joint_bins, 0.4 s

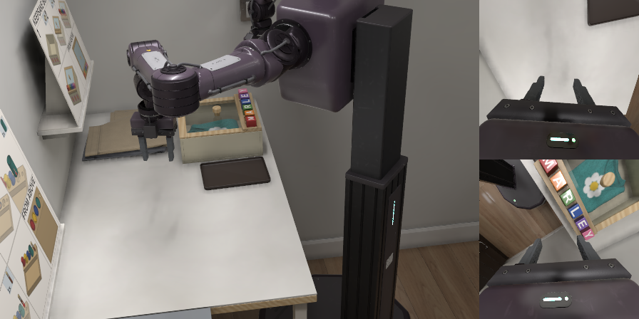R joints 125 47 -128 128 -67 12 -117, 376 -189 217, 0 0 -100, 97 23 0, 71. L joints 135 83 -138 125 -84 2 67, 352 359 197, 0 0 -100, -88 -47 0, 58. Torso joints 787. Base. Camera -719 1446 1096, 51 -69 -52, -82 -57 -5

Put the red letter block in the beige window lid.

done
